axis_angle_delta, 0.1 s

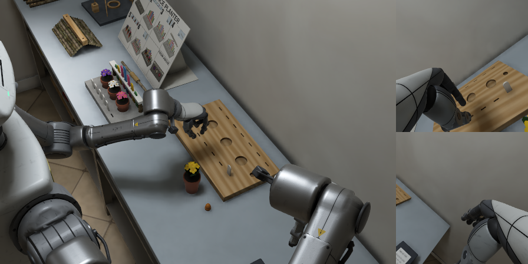R 496 -460 515, 0 0 -100, 100 0 0, 104, tips 9 -10 133, 25 112 135, 7 113 135, -11 113 131. L 669 126 151, 15 -2 -99, -98 13 -15, 5, tips 16 -35 134, 17 -66 135, 7 -47 80, -11 -44 71. Base. Camera -15 -723 1327, 43 53 -73, 79 -61 2

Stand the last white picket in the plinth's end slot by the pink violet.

right rotation: 0.13 -0.97 -0.22 0.1
left position: 1.7 -5.3 0.0; rotation: 0.16 0.47 -0.87 0.5; gripper: 0.5; thumb: 0.0 0.0 0.0; index: 0.0 0.0 0.0; middle: 0.0 0.0 0.0; ring: 0.0 0.0 0.0
base: 0.0 0.0 0.0
